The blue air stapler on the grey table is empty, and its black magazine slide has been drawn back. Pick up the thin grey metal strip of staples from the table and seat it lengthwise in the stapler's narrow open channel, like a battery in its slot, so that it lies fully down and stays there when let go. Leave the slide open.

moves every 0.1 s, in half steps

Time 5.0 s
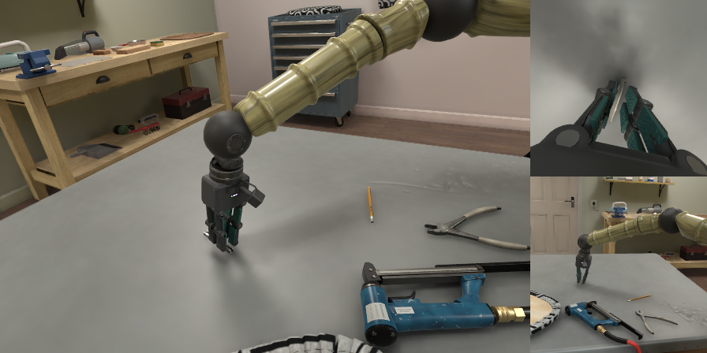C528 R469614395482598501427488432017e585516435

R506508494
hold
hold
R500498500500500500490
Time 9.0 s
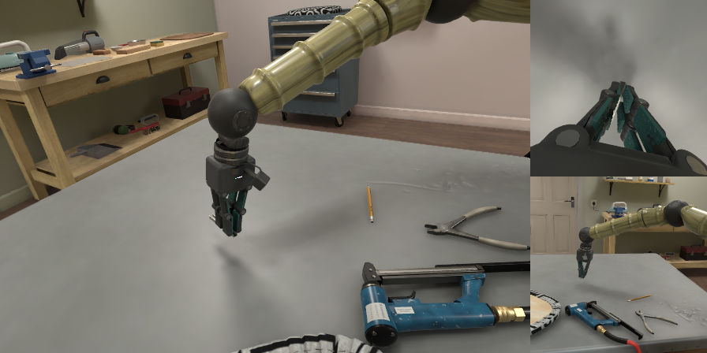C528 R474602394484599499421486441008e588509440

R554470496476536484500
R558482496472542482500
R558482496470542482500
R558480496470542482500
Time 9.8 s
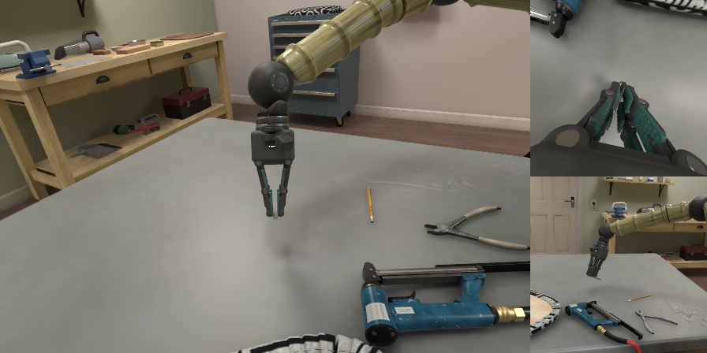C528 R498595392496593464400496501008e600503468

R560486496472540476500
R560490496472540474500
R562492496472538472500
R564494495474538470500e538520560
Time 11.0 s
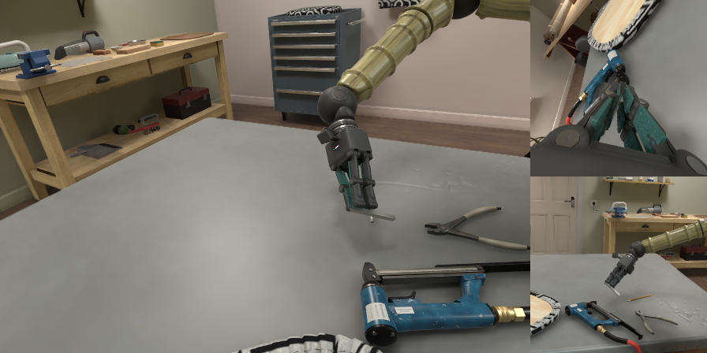C528 R539594390506557418453574548008e625514502

R562512496476526460500
R554522486478522462500
R544534476480518464500
R526544466484514470500
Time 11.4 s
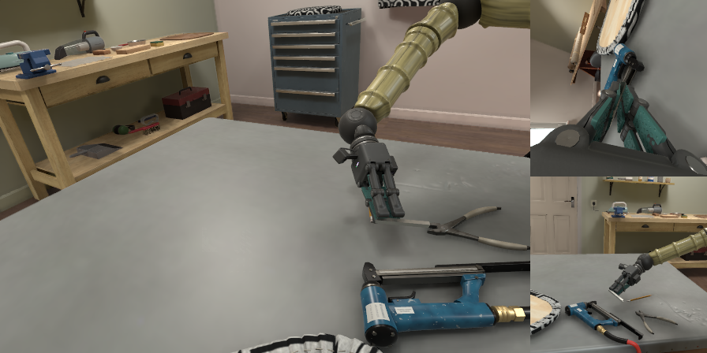C528 R551601386505540408488591539008e631522508

R512550460488508478500e478540484
R506542464492504486500
R504530476496502490500
R502512488498502496500
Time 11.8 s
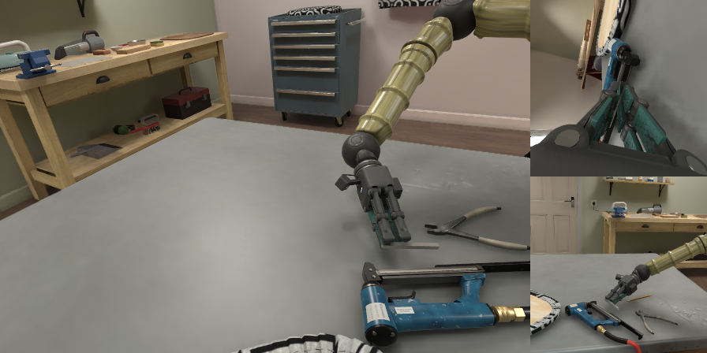C528 R552609380506534406499594534008e626528504

hold
hold
hold
hold
R494506494496500500500
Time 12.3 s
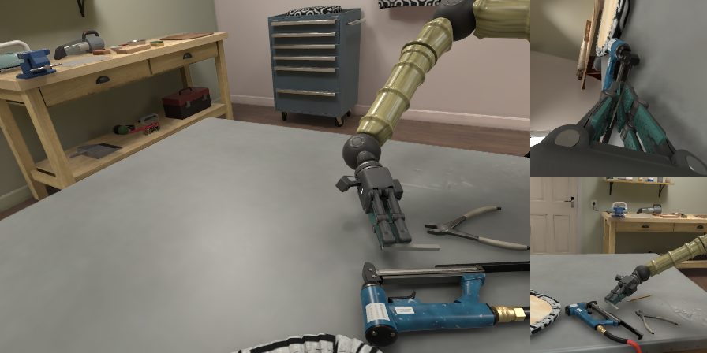C528 R552609379505534406498594534008e626529504

R486512490492500500500
R482520488490498500500
R482522486488498502500
R484518484488498502500
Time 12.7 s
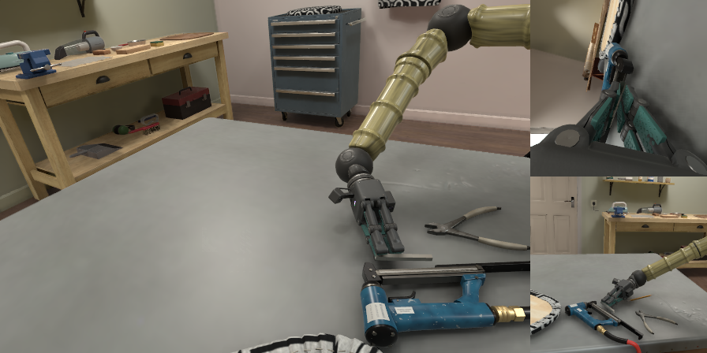C528 R548613377506526404497597526008e622534500

R488512484492498500500
R494506484496500500500
R500502486
R502500490
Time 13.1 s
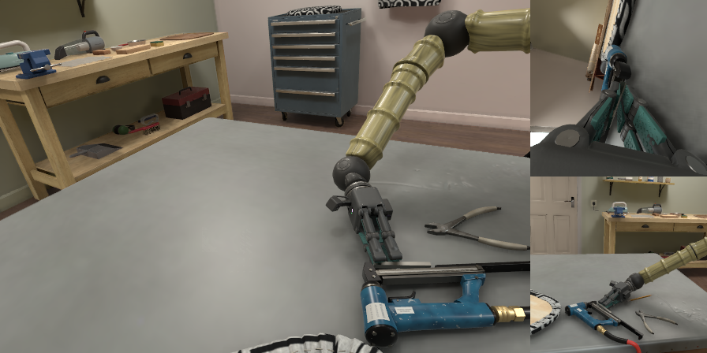C528 R547615374507523403497597523008e619537498

hold
hold
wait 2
R502500494
R504500488498500500500
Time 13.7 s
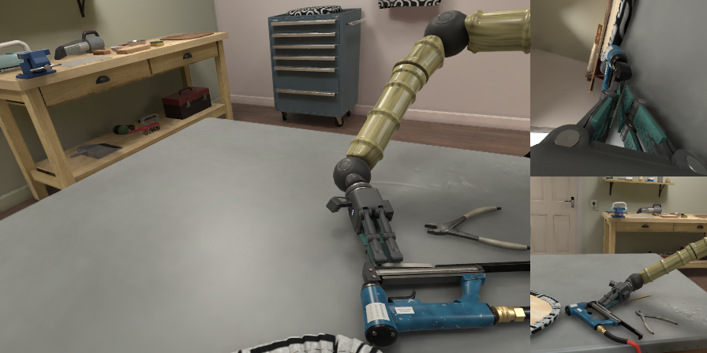C528 R547615373507523403497597523008e619537497

R504498486
R502498488
R500498490
R500500490
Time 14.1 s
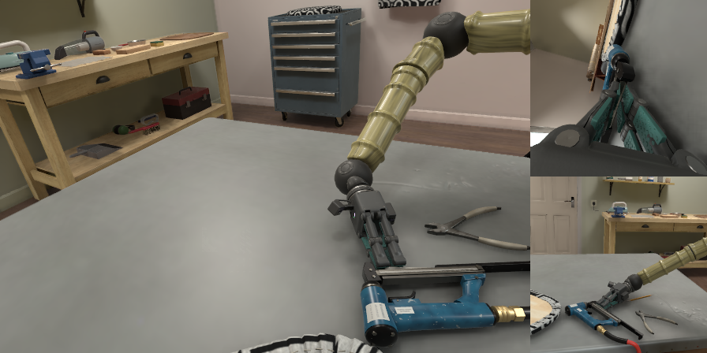C528 R547615370507522403497597522008e618538496

R500500488
R500498490
R502498494
R504500498
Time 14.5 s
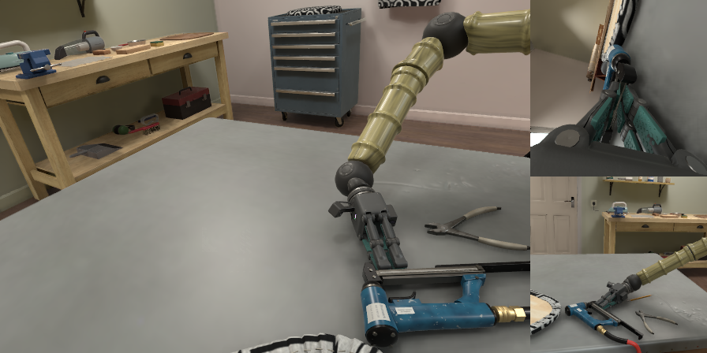C528 R547615369507522403497597522008e617538496

R508500498
R512500498
R512500500
R512500500
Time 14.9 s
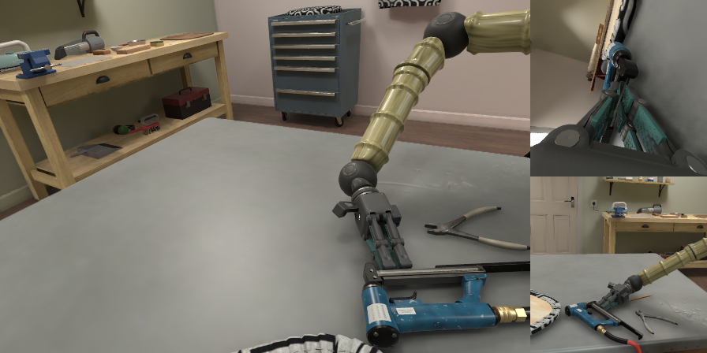C528 R550615369507523403497597522008e618538496

hold
hold
hold
R502498500500500502510
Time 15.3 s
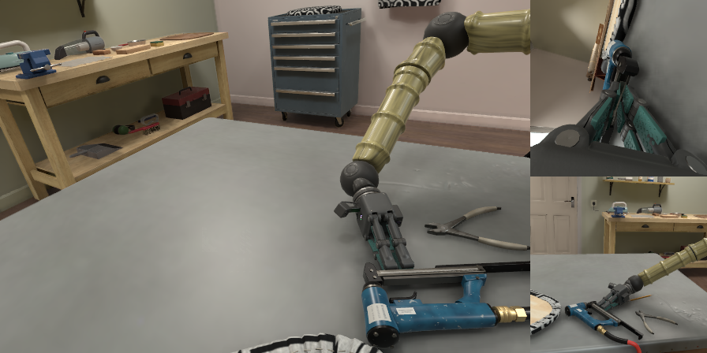C528 R550615369507523403497597522008e618538497

hold
hold
R500500498
R498498502
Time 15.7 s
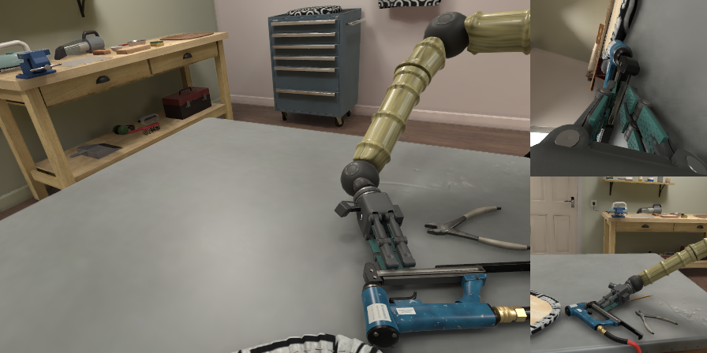C528 R550615369507523403497597522018e619538497

R498496512
R500496514504500500500
R504494508510500500500
R506494500516502502500
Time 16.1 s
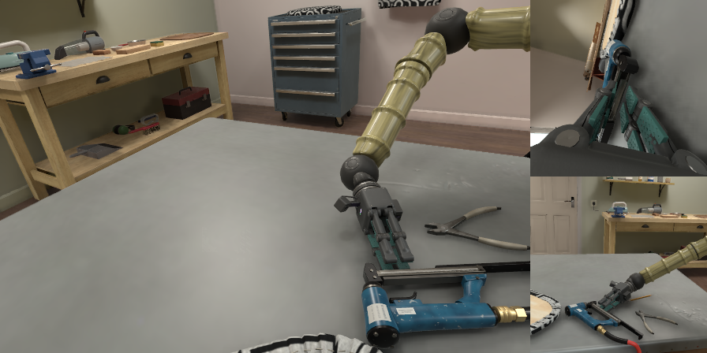C528 R551614371506527404497596527018e620536498

R506494496520504502500
R508494494524504502500
R508494494526502504500
R508492494526502504500
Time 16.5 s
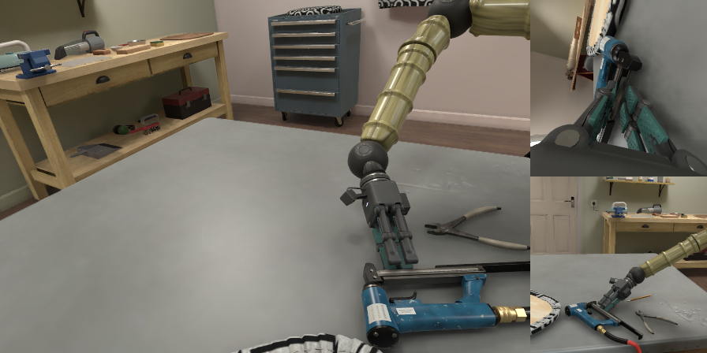C528 R552613370503544410495590544018e619526498

R508492494526504502500
R508492494526504502500
R508494494526502502500
R506494496522502502500
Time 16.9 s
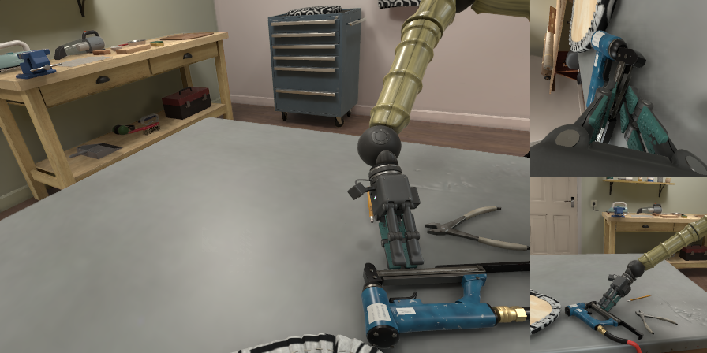C528 R554612369500558419496581558018e617510493

R504494498516502502500
R504496498510500502500
hold
hold
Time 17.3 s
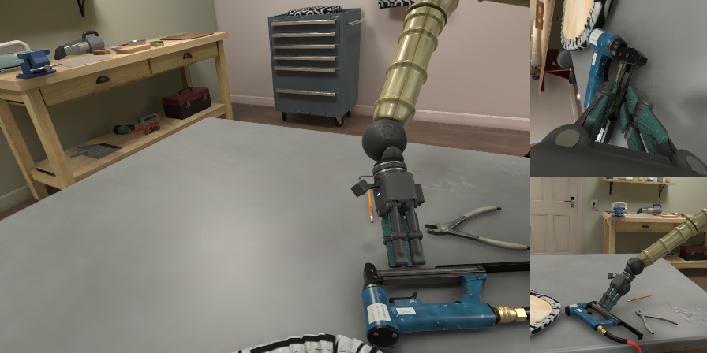C528 R554611369499565424495576565018e615502489

R500500500
hold
hold
R500500494
R500500490
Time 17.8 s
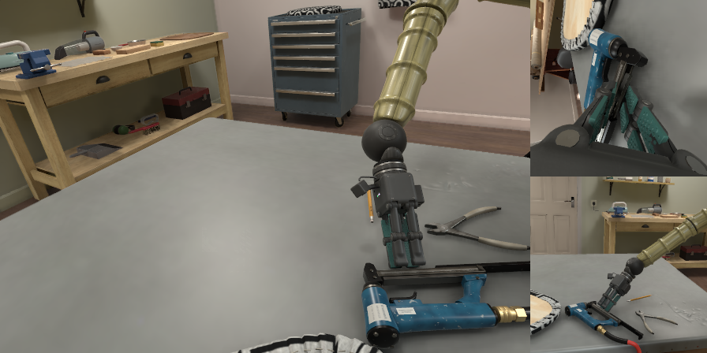C528 R554611368499565424495576565018e615502489

R500500488
R502500488
R502500490
R500500490500502498500
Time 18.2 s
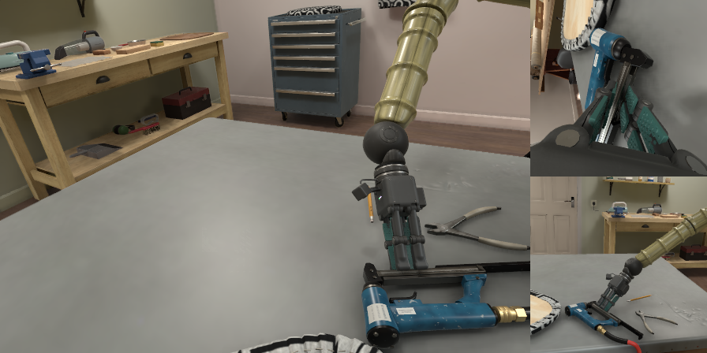C528 R554611366499565424495576565018e614502487

R500500488
R500500490
R500500494
hold
hold
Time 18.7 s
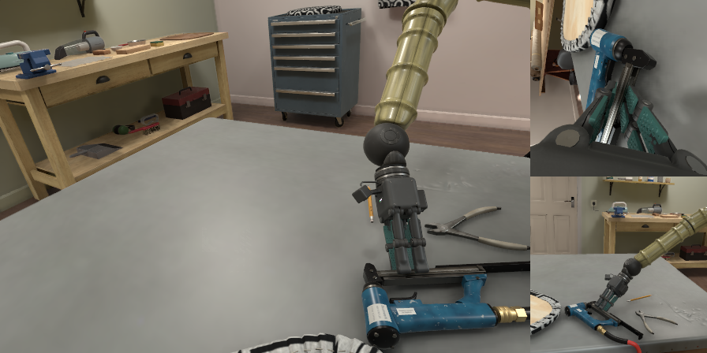C528 R554611364499565424496576565018e613502486

R500498510e506508512
R500496524
R500486536
R502476540500500500537
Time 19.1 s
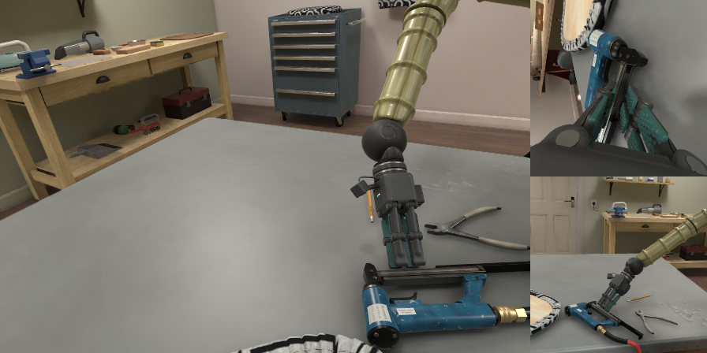C528 R554610369499565424496576565018e616502490

R502458544
R502448550500500500540
R500446548500500500540
R500454540500498500540
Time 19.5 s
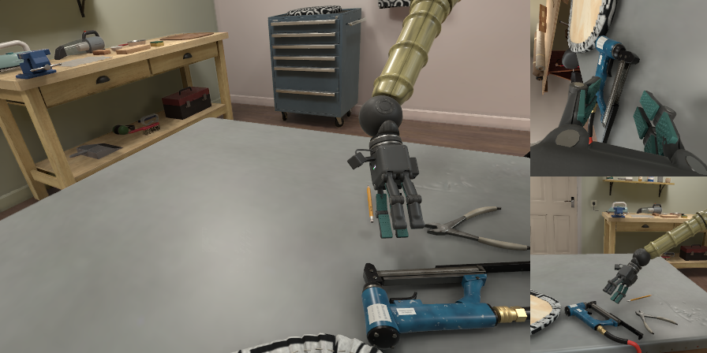C528 R554601379498564424496576564066e625497497

R500466528500498500538
R500478516
R502488508
hold
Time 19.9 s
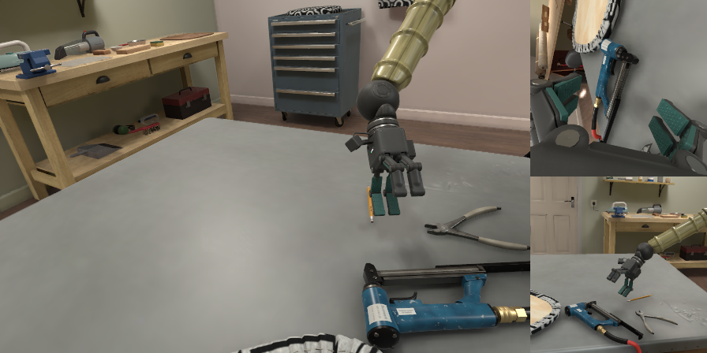C528 R554595384499564423496577564112e629495500

hold
hold
hold
hold
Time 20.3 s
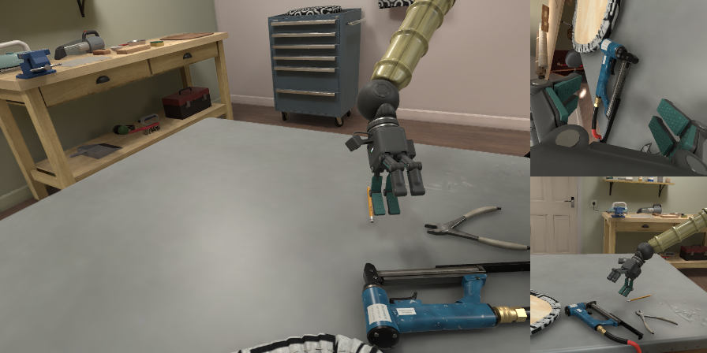C528 R554595385499564423496576564112e629495501

hold
hold
hold
hold
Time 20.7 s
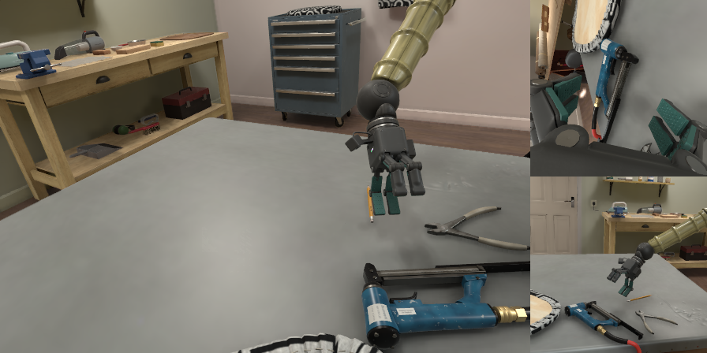C528 R554595384499564423496577564112e629495500

done
